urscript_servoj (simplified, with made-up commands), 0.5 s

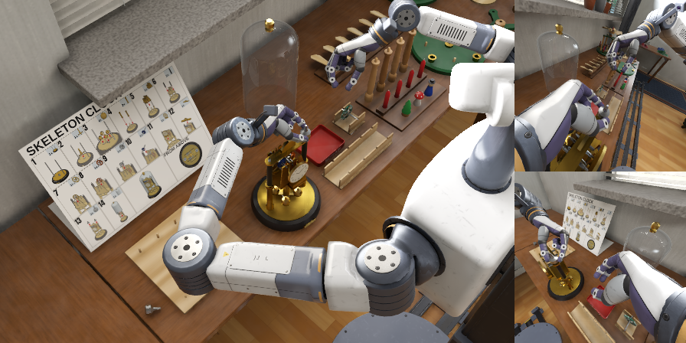R joints 49 64 -42 108 100 -61 18, 509 -209 284, -24 52 -82, 91 42 0, 19, tips 15 30 124, 24 64 126, 6 64 125, -10 40 66, -21 39 60. L joints 76 36 -86 96 123 -40 10, 486 -42 257, -56 -55 -62, -71 71 0, 12, tips 15 -27 124, 16 -63 126, 7 -45 63, -10 -43 56, -22 -42 51. Torso joints 718. Base. Camera -87 645 1322, 43 -40 -81, -70 -71 -2
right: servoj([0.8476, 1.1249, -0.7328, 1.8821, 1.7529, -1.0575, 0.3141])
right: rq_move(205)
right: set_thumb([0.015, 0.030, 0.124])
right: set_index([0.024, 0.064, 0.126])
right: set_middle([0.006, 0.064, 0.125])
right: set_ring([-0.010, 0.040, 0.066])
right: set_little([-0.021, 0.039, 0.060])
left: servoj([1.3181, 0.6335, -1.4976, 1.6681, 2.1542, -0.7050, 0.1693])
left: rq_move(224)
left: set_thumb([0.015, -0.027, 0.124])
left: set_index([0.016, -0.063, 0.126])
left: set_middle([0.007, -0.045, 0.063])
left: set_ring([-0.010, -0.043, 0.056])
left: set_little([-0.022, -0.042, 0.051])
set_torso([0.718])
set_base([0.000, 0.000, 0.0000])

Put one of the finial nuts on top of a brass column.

right: set_ring([-0.010, 0.040, 0.065])
left: servoj([1.3161, 0.6332, -1.4974, 1.6672, 2.1533, -0.7052, 0.1671])
left: rq_move(194)
left: set_thumb([0.015, -0.021, 0.124])
left: set_index([0.015, -0.072, 0.125])
left: set_middle([0.007, -0.044, 0.067])
left: set_ring([-0.010, -0.042, 0.059])
left: set_little([-0.021, -0.041, 0.054])
